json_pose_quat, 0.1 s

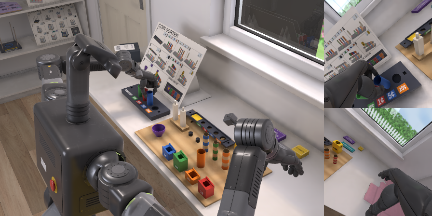R 418 -395 274, 0 0 -100, 100 0 0, 96, tips 15 -12 123, 21 106 124, 4 106 125, -13 107 122, -28 104 102. L 519 436 79, 1 0 -100, -100 0 -1, 13, tips 15 -28 124, 15 -68 125, 7 -45 65, -10 -42 58, -21 -41 52. Base. Camera -201 -881 985, 43 72 -55, 85 -53 -3
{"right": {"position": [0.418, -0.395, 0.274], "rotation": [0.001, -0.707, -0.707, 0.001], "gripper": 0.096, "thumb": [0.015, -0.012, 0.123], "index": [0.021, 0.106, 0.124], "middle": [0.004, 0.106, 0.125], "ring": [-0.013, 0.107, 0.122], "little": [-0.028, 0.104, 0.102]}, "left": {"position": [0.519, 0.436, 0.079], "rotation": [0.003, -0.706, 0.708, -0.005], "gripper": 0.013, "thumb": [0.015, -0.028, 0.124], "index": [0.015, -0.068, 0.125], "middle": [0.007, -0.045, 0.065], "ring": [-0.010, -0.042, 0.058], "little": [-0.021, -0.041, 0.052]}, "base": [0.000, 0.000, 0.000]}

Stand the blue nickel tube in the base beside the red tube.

{"left": {"position": [0.519, 0.436, 0.074], "gripper": 0.000, "thumb": [0.015, -0.031, 0.123], "index": [0.015, -0.065, 0.124], "little": [-0.021, -0.041, 0.051]}}
